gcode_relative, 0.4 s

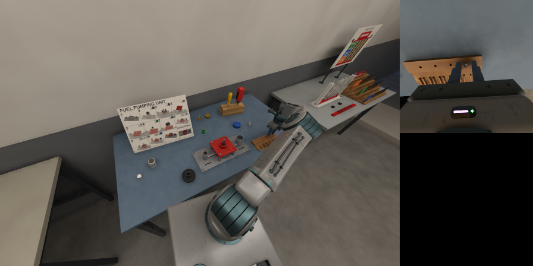R 456 -550 32, 0 0 -100, 17 -99 0, 25. Base. Camera -2 127 758, 63 -19 -75, -29 -96 0

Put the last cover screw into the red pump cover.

G91 G1 X0.5 Y0.3 Z7.3 A0.0 B0.0 C0.0 S0.0
